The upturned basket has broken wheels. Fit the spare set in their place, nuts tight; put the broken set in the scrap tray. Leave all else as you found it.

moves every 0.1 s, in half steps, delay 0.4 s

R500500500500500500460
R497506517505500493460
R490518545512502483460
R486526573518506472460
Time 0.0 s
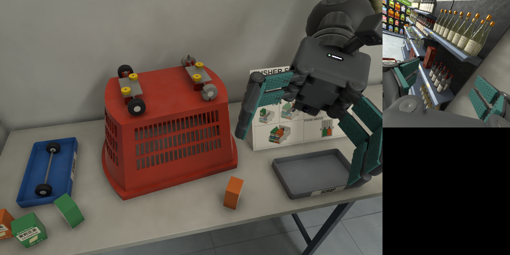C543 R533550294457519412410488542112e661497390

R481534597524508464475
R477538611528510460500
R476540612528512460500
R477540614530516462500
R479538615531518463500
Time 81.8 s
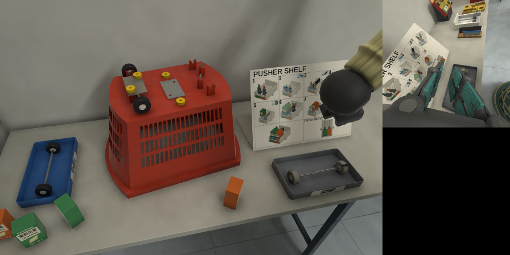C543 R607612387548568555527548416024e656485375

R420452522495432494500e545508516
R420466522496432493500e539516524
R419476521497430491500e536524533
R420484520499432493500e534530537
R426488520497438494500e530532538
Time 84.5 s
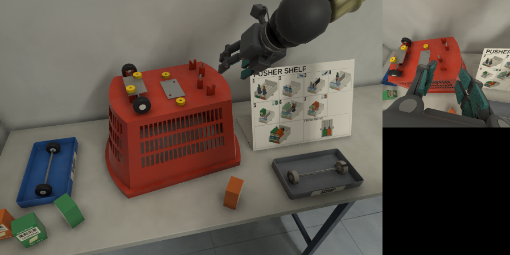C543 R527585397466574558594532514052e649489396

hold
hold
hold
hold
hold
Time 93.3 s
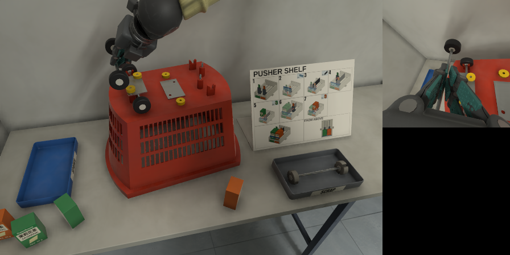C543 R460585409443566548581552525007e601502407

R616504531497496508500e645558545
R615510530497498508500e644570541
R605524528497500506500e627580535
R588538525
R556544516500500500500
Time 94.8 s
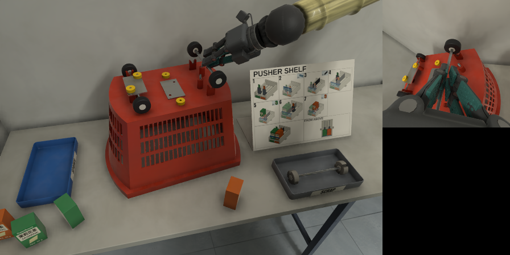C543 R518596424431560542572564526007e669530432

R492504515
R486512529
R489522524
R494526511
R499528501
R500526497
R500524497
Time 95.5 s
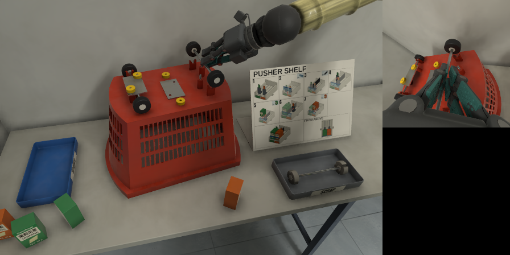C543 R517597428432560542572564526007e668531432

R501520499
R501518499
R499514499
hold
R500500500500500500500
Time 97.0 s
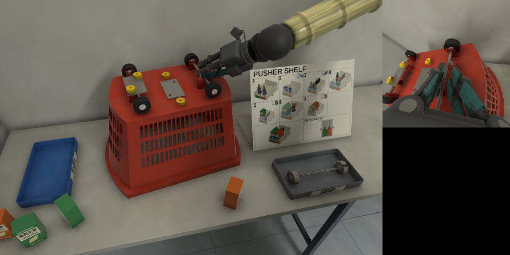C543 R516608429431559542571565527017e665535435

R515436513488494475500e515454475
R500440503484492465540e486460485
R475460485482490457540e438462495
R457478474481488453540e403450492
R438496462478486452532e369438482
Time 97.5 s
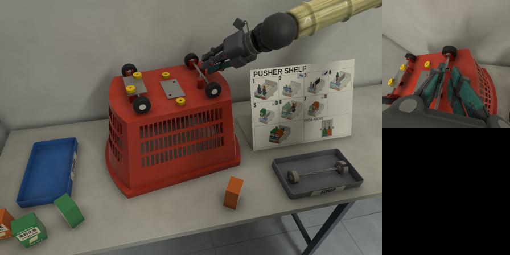C543 R519602433433563539574562527017e670534433

R423510449478486452500e340440477
R413522441479486451500e324458472
R412528443479486451500e320478468
R428522455480490461500e351496472
R450512467487492474500e399506479
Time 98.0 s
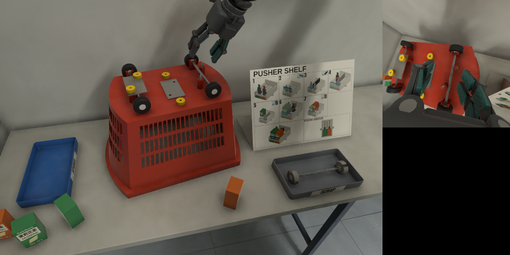C543 R512593429461590520590533527070e652520429

R477506481493496487500
R493502493
R500500500500500500500
hold
R500498500500500500500
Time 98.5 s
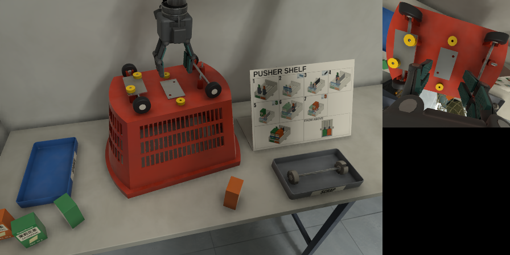C543 R492598416498600501594501534070e610515421

hold
hold
hold
hold
hold
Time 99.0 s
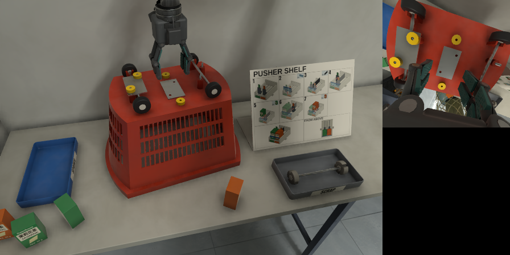C543 R491598415500600500594500535070e607516421

R500498500
hold
R500500500
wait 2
R501522504500500500496
R501546510
R498560513
R498558510
R500544503
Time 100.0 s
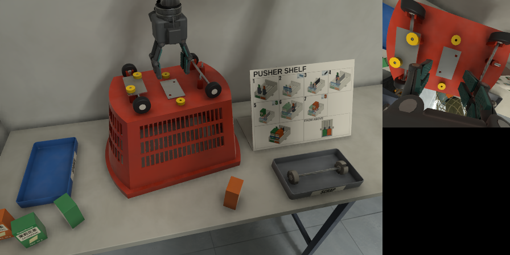C543 R491598415500600500594500535070e607516421

R500528500
R500514497
R499504499
hold
R501498499500500500478
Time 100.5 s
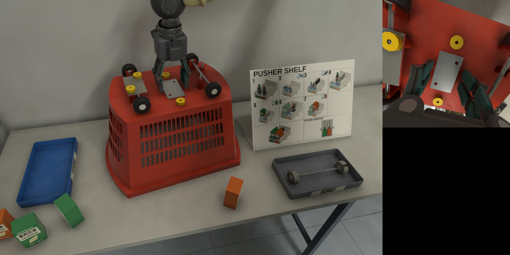C543 R491612418500600500594500535066e605520423

hold
hold
R499500499
hold
hold
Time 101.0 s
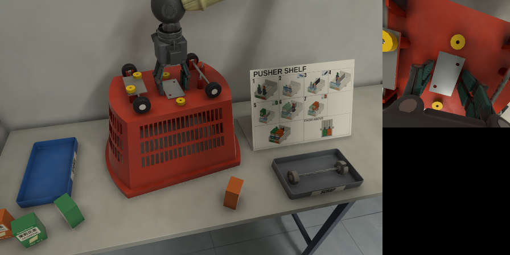C543 R491614418500600500594500535064e605521423

hold
hold
hold
R499500499
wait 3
R499476499e507498502
R503450500
R514430506
R526426514
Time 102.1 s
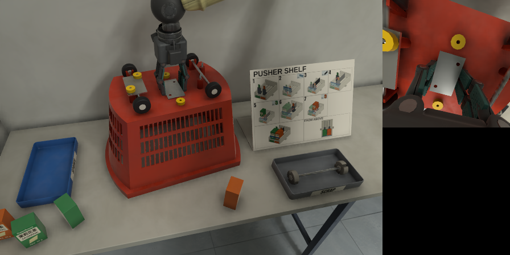C543 R490614418500600500594500535053e604521423

R546452526
R560486535e563506521
R551502532
R533502521
R512500508501498499500
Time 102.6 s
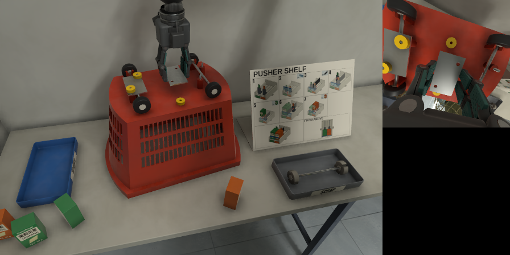C543 R493601420500600500594500535053e610517422

R501498499
hold
hold
hold
hold
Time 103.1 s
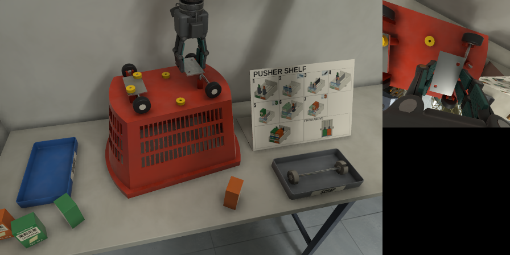C543 R504599426500600500593500535053e621518426

hold
hold
R520498506
R538500511
R543504512
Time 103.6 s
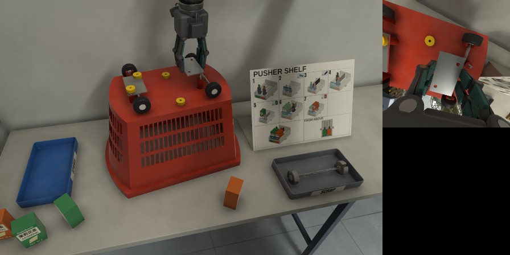C543 R504599426500600500593500536053e621518426

R534512510
R515518505
R503516500
R500516497
R500516497500502500500
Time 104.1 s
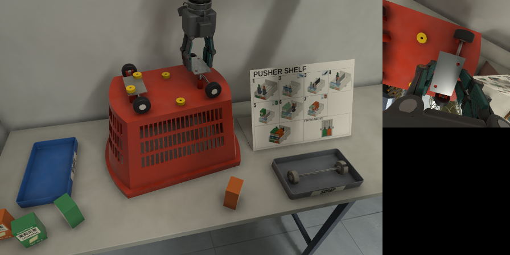C543 R511600428500600500593500536053e628519428

R500514500
R500512500500500500500e500512506
hold
hold
hold
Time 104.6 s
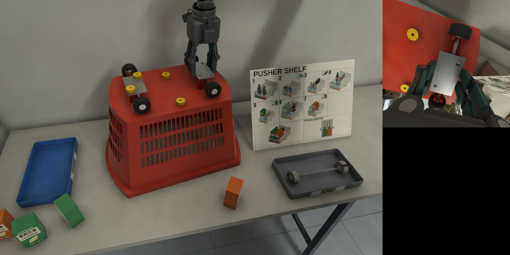C543 R513604429500600500594500535053e629520429

R500500497500500500511
hold
hold
hold
R499496499
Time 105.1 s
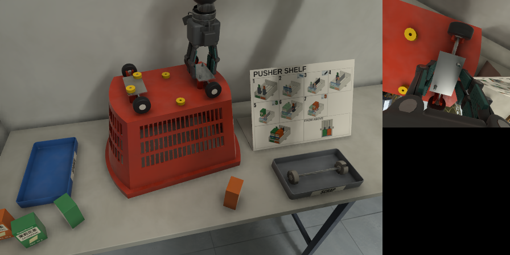C543 R513606429500600500594500535053e629522429

R497476500500502500500
R490456501500504500476
R462454506500506500500
R427466510500508500500
R406486513501510499500e410496480
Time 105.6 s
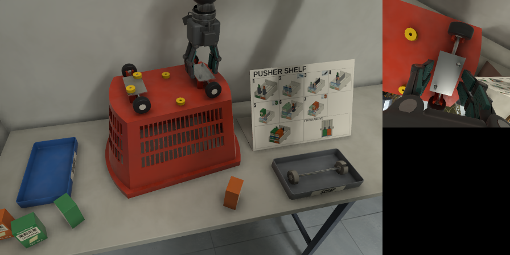C543 R513605429500600500594500535064e629522429

R403500516500510500500
R416514515501510501500
R432526512501510501500
R459530505
R484528504501502501500
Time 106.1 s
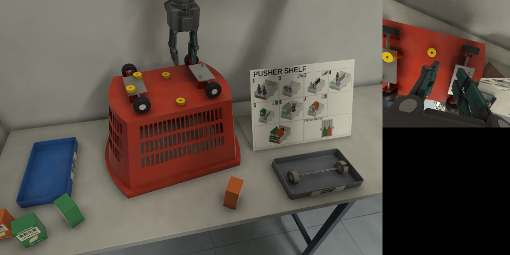C543 R496597432501600500596499528040e616518425

R500516500
R503506500
hold
hold
hold
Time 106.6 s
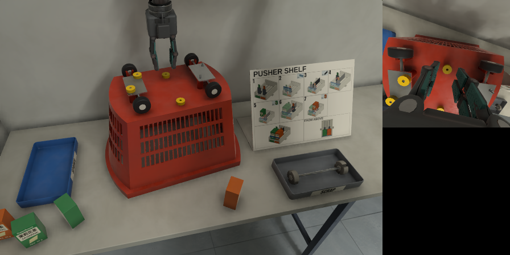C543 R484603434501600500597499522040e600521421

hold
hold
R501522499
R503542500e500518511
R503544500e498520513
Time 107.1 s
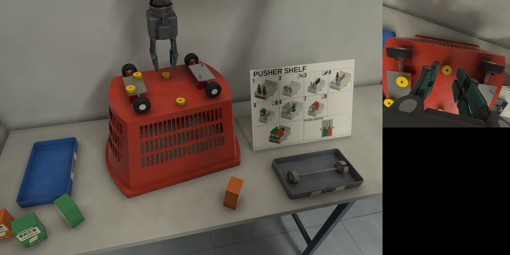C543 R484604434500600500597500523040e600521422

R500532500
R500516497
hold
hold
R500498500500500500476
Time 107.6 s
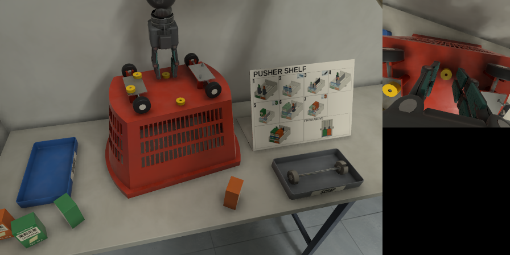C543 R484612435500600500597500523040e600524423

hold
hold
hold
hold
R500500500
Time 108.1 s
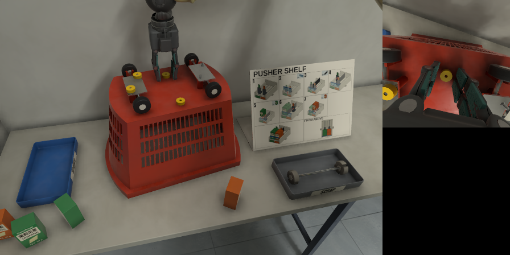C543 R484613435500600500597500522036e599525424

R500500500500500500492
hold
hold
hold
hold
R500470497500492500500
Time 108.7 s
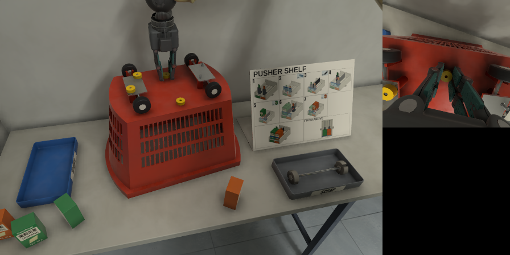C543 R484613435500600500597500523022e599525424

R504440499500482500500
R520418498500468500500
R543418499500456500500e553484508
R575448501500452500500e584496523
R600486502499452499500e603510532
R606504503499456499500e606518532
R596510501500460497500e597522528
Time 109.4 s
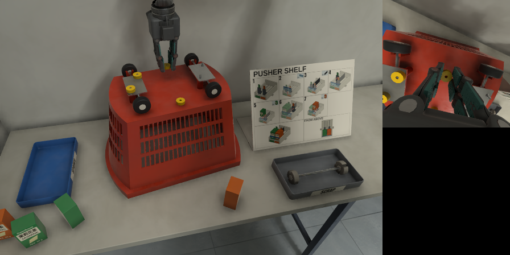C543 R486602435500600500593500536022e603522423

R572508499500470497500e570520520
R547504498500482497500
R523502498499492499500
R506502497500498500500
hold
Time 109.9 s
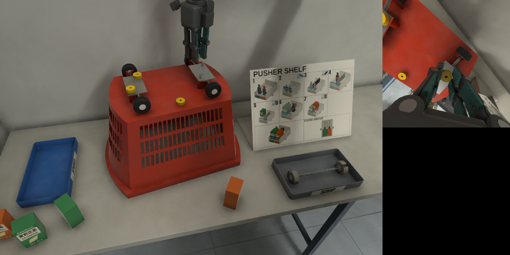C543 R510597435499600500570500572022e629524431

R499500499
hold
hold
hold
R490504507
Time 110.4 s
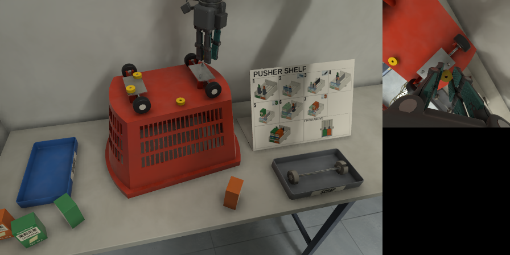C543 R517597435500600500563500578022e636526432

R482508513
R482514513
R488514508
R497514503
R500514500
R500512497
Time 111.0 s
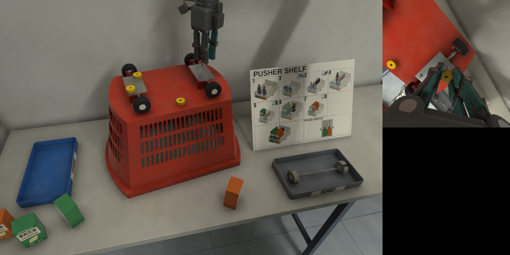C543 R514599437500600500563500577022e634526432

R499510499
R499506499
hold
hold
R499500499500542500500e499494496
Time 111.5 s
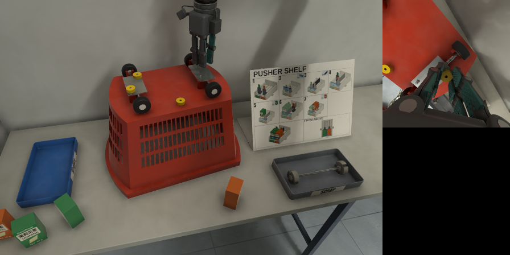C543 R514603438500600500563500577022e632527433

R499500499500586500500
R499500499500602500500
R499500499500604500500e494472484
R499500499500606500500
R499500499500606500500
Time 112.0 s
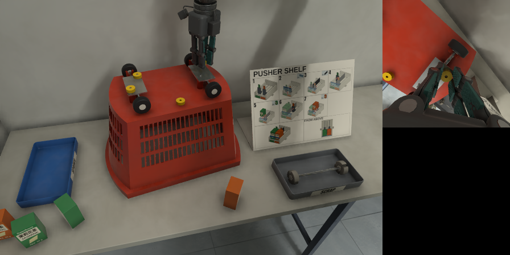C543 R514603438500600500579500561022e632527432

R499500499500606500500e489466480
R499500499500608500500
R499500499500606500500e487464474
R499500499500608500500
R499500499500610500500
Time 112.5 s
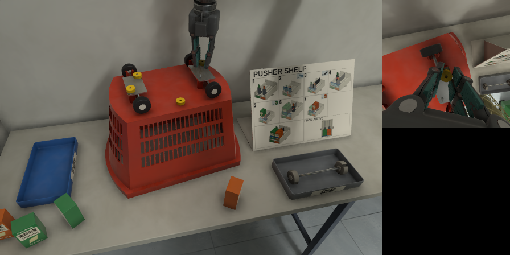C543 R514603438500600500594500466022e629518427

R499500499501612501500e479456462
R499500499500612500500
R499500499500614500500
R499500499500616500500e467452449
R499500499500616500500
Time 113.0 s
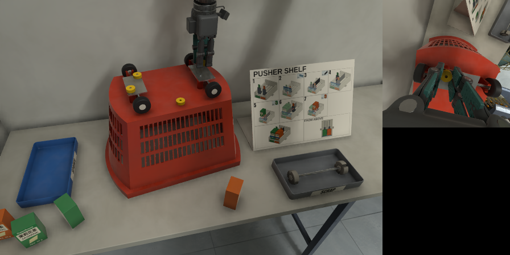C543 R514603438500600500518500402022e625507419

R499500499500616500500e460456442
R499500499500616500500
R499500499500616500500e450460434
R497500497501616499500
R497500497501612499500e445470431
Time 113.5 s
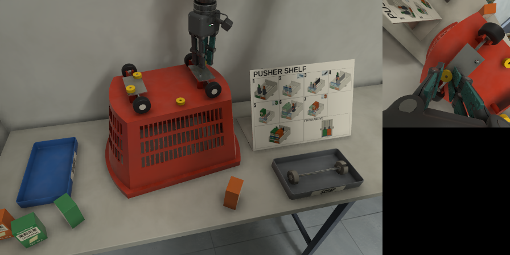C543 R514604438500600499421500439022e616494406

R499500499501586501500
R499500499500556500500
R499500499500542500500
R499500499500538500500
R499500499501538499500
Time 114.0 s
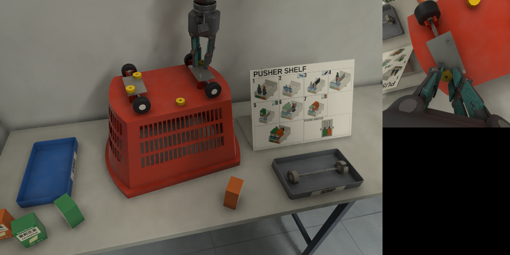C543 R514604438500600500409500541022e603484388

R499500499500536500512
R499500499500524500500
hold
hold
R501500499500494500500e508502509
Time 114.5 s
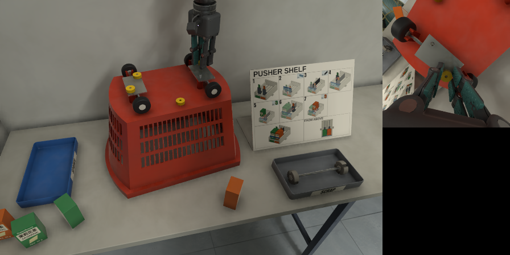C543 R514603438500600500433500574022e595481379

R501500499500454500500e531506534
R500500500500408500500
R501500501500388500500e561522572
R500498500500384500500
R500498500500384500500e559534573
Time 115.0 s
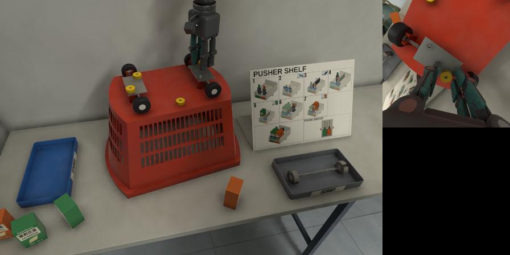C543 R513604438500600500433500575034e594481377

R499498499500384500500
R500500500500384500500e548544567
R500500500500384500500
R501500499500384500500e543548561
R500498497500384500500
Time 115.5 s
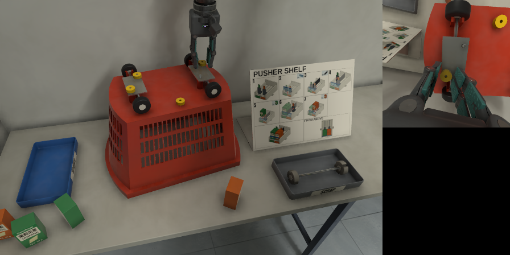C543 R513603438500600500403500477034e609488396

R500500497500386500500e531550551
R499500499501388499500
R500500500500388500500e525548542
R500500497500390500500
R501500499500390500500e518544535
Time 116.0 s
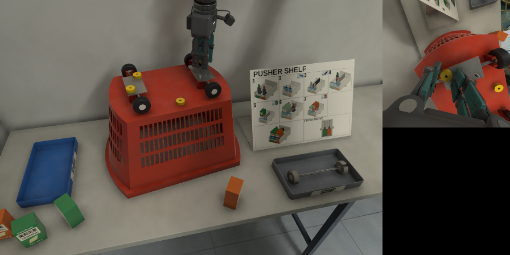C543 R514603438500600500478500402034e621500412

R499500499500392500500
R499500499500394500500e513540529
R500500497500394500500
R501498499500394500500e510536523
R500500500500394500500
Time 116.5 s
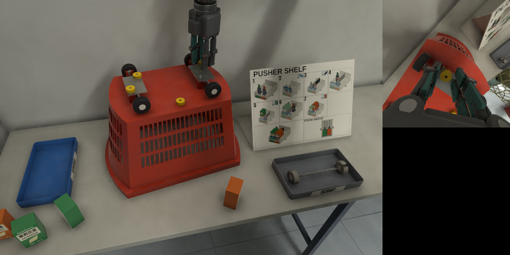C543 R514603438500600500575500434034e628513423

R499500499500396500500e508532517
R500500497501398499500
R500498497500400500500e505528514
R499498499500432500500
R500500500500474500500
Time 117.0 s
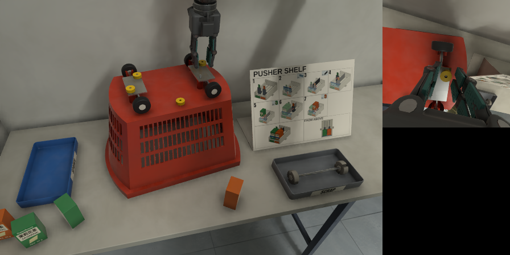C543 R513603438500600500596500529034e631523430

hold
hold
hold
R499500499500502500483
hold
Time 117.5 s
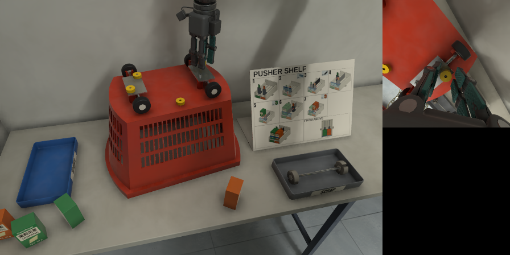C543 R514603438500600500562500578034e632528433

hold
hold
R501498499500502500500
R501498499500534500493
R501498499500576500500e497482491
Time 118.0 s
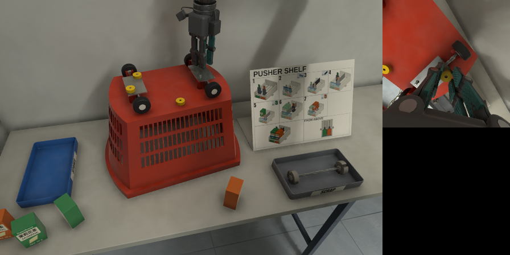C543 R513603438500600500563500578023e631528433

R500498497500598500504
R499498499500604500500e494472484
R499498499500606500500
R499498499500606500500
R500498500500606500500e491466478
R500498500500606500500
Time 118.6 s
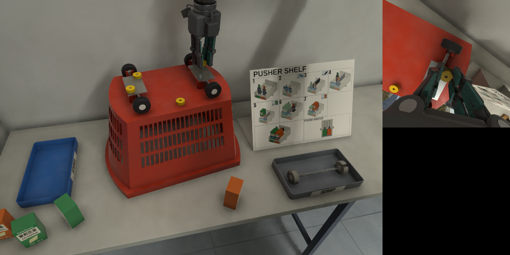C543 R513603438500600500592500540022e631524431

R500498500500606500500e487464474
R499498499501606499500
R499498499500606500500e481460468
R499498499500608500500
R499498499500610500500e476456462
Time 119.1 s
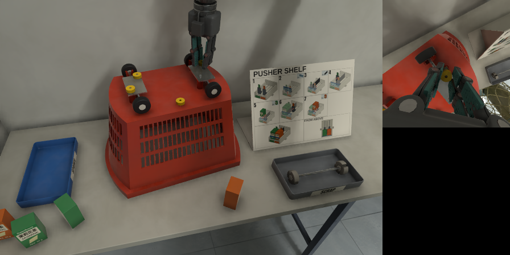C543 R514604438500600499582500443022e629515425

R499498499500612500500
R499498499500614500500e469454452
R499498499500616500500
R499500499500616500500e460454445
R499500499500616500500
